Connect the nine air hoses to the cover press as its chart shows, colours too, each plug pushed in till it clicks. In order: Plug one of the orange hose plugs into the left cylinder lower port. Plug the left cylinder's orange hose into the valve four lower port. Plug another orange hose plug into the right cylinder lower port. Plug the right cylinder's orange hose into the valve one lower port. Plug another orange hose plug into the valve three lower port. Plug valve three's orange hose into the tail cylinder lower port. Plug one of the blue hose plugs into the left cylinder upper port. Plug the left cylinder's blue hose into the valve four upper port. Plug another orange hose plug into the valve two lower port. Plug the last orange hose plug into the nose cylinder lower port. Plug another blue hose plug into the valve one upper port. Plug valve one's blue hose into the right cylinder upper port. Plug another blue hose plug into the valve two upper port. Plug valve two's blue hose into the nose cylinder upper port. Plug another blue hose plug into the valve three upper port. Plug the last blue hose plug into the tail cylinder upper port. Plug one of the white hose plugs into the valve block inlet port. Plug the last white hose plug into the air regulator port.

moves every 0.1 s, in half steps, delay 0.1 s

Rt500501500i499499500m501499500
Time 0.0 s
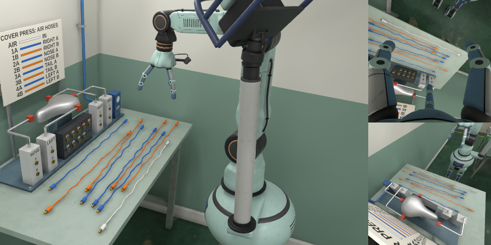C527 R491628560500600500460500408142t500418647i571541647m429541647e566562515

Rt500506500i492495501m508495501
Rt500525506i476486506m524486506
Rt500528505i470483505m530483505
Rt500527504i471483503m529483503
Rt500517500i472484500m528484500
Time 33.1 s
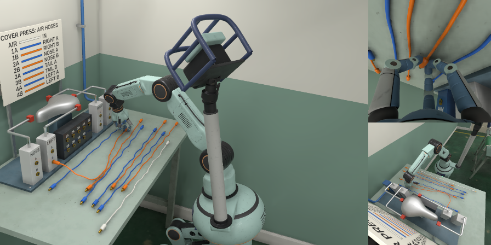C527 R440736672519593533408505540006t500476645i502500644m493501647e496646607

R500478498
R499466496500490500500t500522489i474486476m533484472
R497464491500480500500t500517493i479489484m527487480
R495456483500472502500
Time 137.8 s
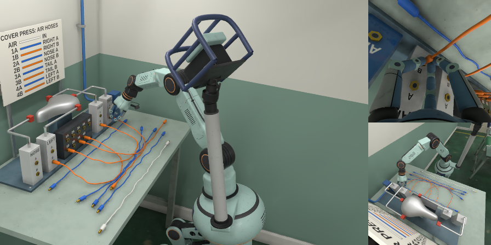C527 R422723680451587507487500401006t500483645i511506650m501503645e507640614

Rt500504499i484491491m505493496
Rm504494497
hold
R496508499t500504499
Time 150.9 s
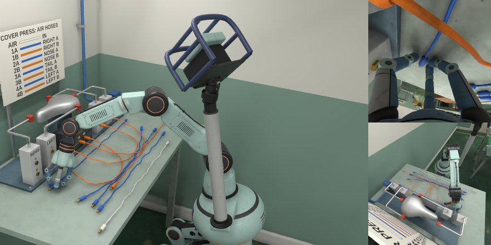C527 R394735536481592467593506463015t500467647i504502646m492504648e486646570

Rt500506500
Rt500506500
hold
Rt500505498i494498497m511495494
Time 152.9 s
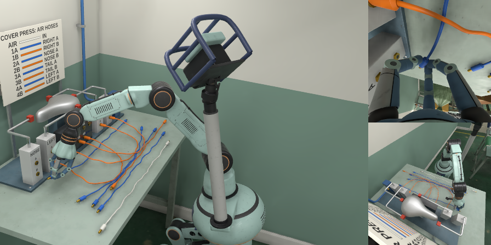C527 R394722537473593474576504436007t500476645i502500645m492501647e492640569

R503458507500536500500
R505458507500538498500
R503460509500538498500
R502462512500536498500
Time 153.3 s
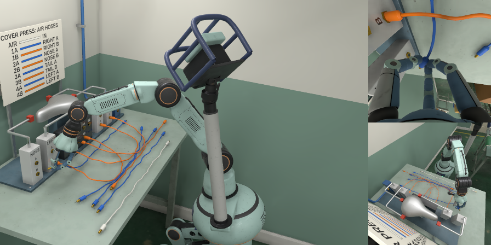C527 R394713539467593482555503417007t500475646i502500645m493501647e497635569

R504462515498536500500
R505464519498538500500
R505464521500538498500
R504470525500536498500
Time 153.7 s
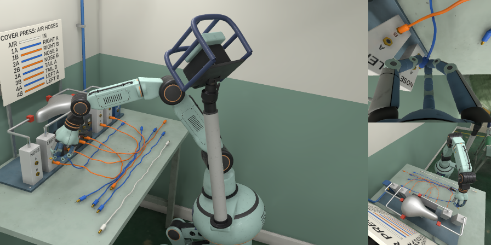C527 R395705543464593491530502405007t500475646i502500645m493501647e501632569

R503476531498536500500t500519491i477488481m529487477
R502490535498538500500t500521490i474487478m532485474
R500502536500538500500t500520490i475487479m531486475
R496516534500536498500t500517492i479489483m528488479
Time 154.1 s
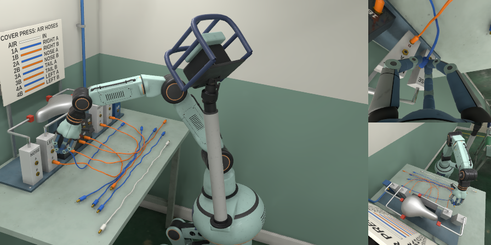C527 R396701550463593500502501400007t500476646i502500645m493501647e503631569

R493526529498536498500
R491532521498536500500
R490534514500532500500
R490530511500522500500
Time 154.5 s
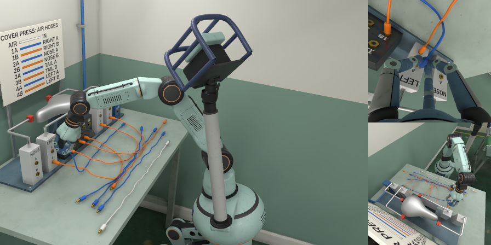C527 R394707556465593509475500403007t500476645i502500645m492501647e500633569

R490528509500512500500
R493522505
R496516501
R498508502500500500500
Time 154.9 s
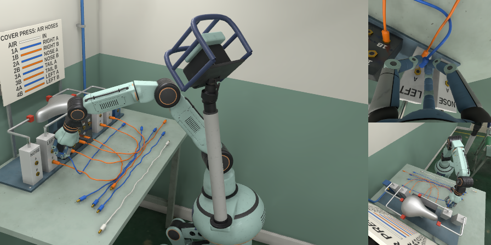C527 R392713557466593511467500406007t500476645i502500645m492501647e497636568

hold
hold
hold
hold
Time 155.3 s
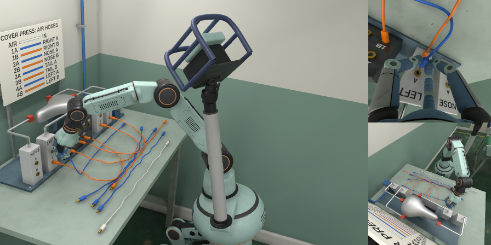C527 R392713557466593511467500406007t500476645i502500645m492501647e496636568

R496490499500498500500
R494484501502496502500
R489490502
R489496504
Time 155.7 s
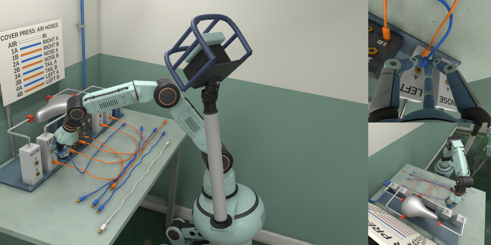C527 R391711558465593512469500405007t500476645i502500645m492501647e496636569

R489500504
R489500502
R489500502
R489502504
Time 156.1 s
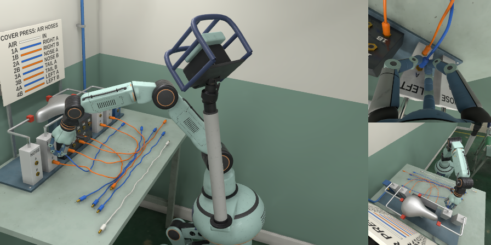C527 R388711558465593511469500405007t500476645i502500645m492501647e495637568

R487502506
R485502506t500518492i477488481m529487478
R483502505t500521490i474486478m532485474
R485502506t500524488i472485474m534484470
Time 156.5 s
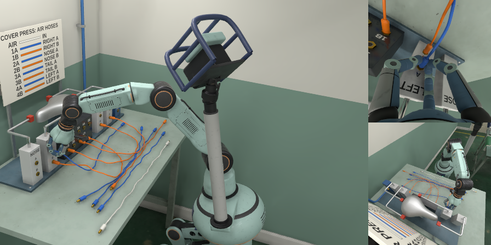C527 R386711559465593511468500405007t500476645i503500645m493501647e493639568

R487502506t500525487i470485472m535483469
hold
R491502503
R496502501
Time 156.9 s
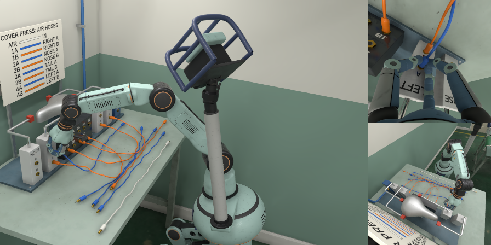C527 R386711559465593512468500405006t500476645i503500645m494500647e492640568

R495502503500498500500
hold
hold
Rt500488500i504504502m500503499
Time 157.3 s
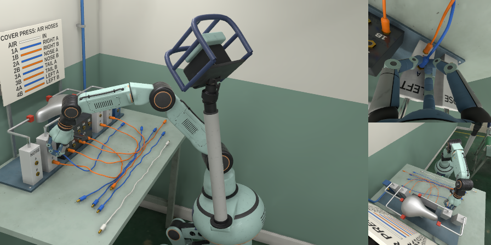C527 R386711559466593511468500405006t500476645i503500645m494500647e492640568

Rt500485500m499504500
Rt500486499
Rt500491500m499504499
Rt500502500m496504499
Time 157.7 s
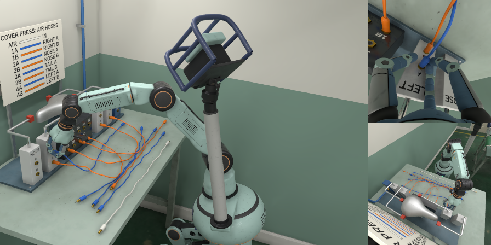C527 R386711559465593511469500405019t500462645i508503647m495503647e492640568

Rt500506501m494505500
Rt500507501m492505501
Rm489504503
Rt500502500m487502504
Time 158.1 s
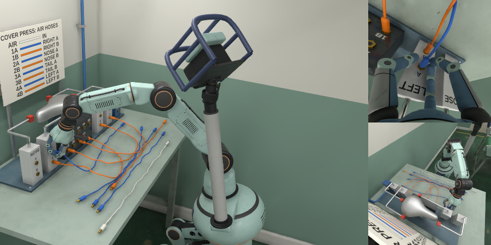C527 R386711559464593511469500405018t500467646i509504648m495506645e493639568

Rm487498505
Rm491493503
Rm494489502
R497500504t500503501i496498499m505495499
